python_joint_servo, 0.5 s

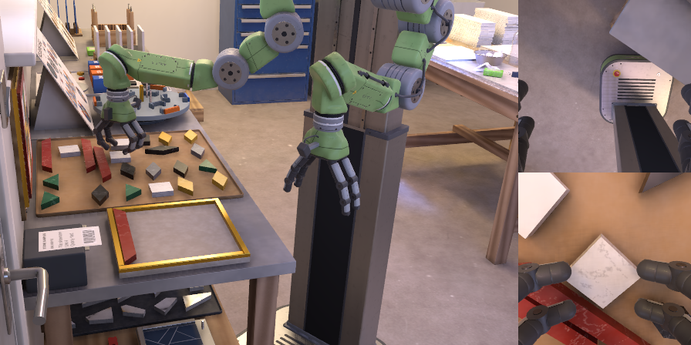R joints 51 -23 61 59 140 120 -15, 320 -486 33, 1 1 -100, -23 97 0, 50, tips 18 -33 132, 18 33 132, -18 33 132, -18 -33 132. L joints 2 -58 79 90 123 144 -149, 330 204 137, 0 0 -100, 0 -100 0, 126, tips 18 74 147, 18 -74 147, -18 -74 147, -18 74 147. Torso joints 811. Base. Camera 1304 841 682, -71 -59 -40, -65 76 5
right.servo_j([0.885, -0.401, 1.072, 1.023, 2.443, 2.089, -0.258])
right.gripper.move(0.050)
right.move_thumb(0.018, -0.033, 0.132)
right.move_index(0.018, 0.033, 0.132)
right.move_middle(-0.018, 0.033, 0.132)
right.move_ring(-0.018, -0.033, 0.132)
left.servo_j([0.032, -1.018, 1.385, 1.565, 2.153, 2.507, -2.592])
left.gripper.move(0.126)
left.move_thumb(0.018, 0.074, 0.147)
left.move_index(0.018, -0.074, 0.147)
left.move_middle(-0.018, -0.074, 0.147)
left.move_ring(-0.018, 0.074, 0.147)
torso.move(0.811)
base.move(0.000, 0.000, 0.000)

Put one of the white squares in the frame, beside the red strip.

right.servo_j([0.890, -0.394, 1.063, 1.019, 2.443, 2.078, -0.254])
